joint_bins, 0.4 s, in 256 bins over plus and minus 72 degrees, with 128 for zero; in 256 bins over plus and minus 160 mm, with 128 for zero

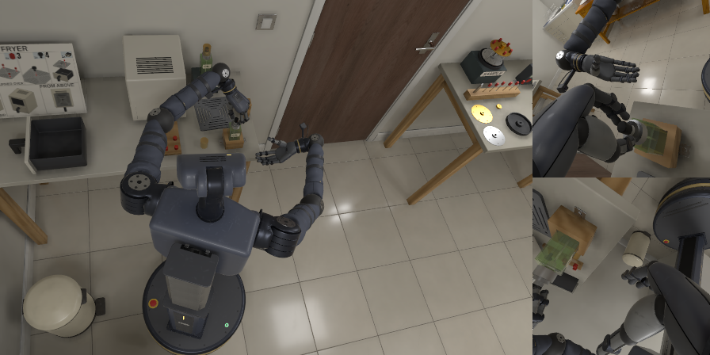R joints 47 22 -31 53 106 -105 91, 540 -100 990, -35 90 28, -20 22 -95, 96, tips 15 -12 123, 21 106 124, 4 106 125, -13 107 122, -28 104 102. L joints 76 14 -63 49 102 -89 -78, 616 49 1022, 1 -3 -100, 35 94 -3, 23, tips 16 -28 124, 24 -66 125, 6 -66 125, -10 -41 58, -22 -41 52. Torso joints 751. Base. Camera -372 -77 2351, 49 -4 -87, 24 -95 18

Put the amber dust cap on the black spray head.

128 128 128 128 128 128 128 255 128 128 128 128 128 128 128 128 128 128 128 128 128 128 128 128 130 129 133 128 129 132 65 128 128 128 128 128 128 129 128 128 128 129 133 128 129 131 128 128 128 128
